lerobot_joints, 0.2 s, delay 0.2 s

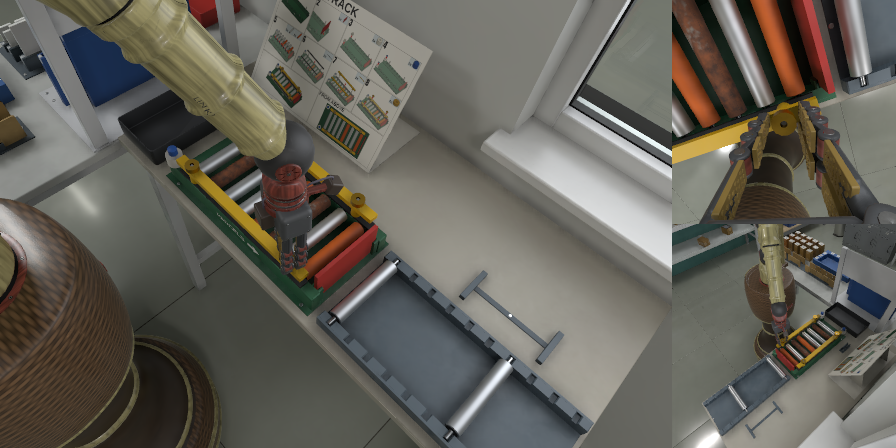R joints 42 12 38 99 1 31 166, 398 -328 914, 0 1 -100, -47 -88 -1, 35. Torso joints 263. Camera 58 -618 1694, 48 27 -84, 57 -82 6
{"j1.pos": 42.0, "j2.pos": 11.5, "j3.pos": 38.2, "j4.pos": 99.2, "j5.pos": 0.8, "j6.pos": 31.3, "j7.pos": 165.5, "grip.pos": 26, "t1.pos": 262.8}

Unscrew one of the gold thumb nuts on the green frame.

{"j1.pos": 42.1, "j2.pos": 11.3, "j3.pos": 38.4, "j4.pos": 99.5, "j5.pos": 0.7, "j6.pos": 30.8, "j7.pos": 158.4, "grip.pos": 16, "t1.pos": 262.8}
